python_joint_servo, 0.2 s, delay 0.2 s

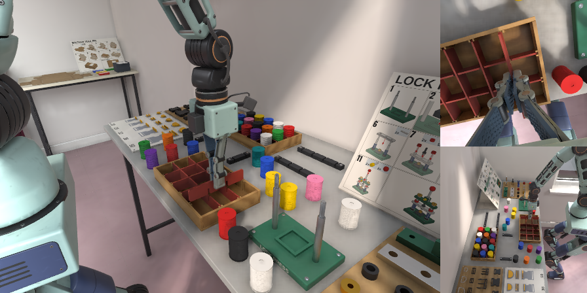R joints 14 21 21 130 -14 32 11, 387 28 851, 0 0 -100, 11 -99 0, 2. Torso joints 312. Base. Camera 168 -449 1184, 39 81 -43, 89 -46 -5
arm.servo_j([0.252, 0.362, 0.368, 2.269, -0.245, 0.551, 0.194])
arm.gripper.move(0.002)
torso.move(0.312)
base.move(0.000, 0.000, 0.000)

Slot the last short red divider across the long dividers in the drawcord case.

arm.servo_j([0.237, 0.384, 0.354, 2.272, -0.262, 0.526, 0.211])
arm.gripper.move(0.000)
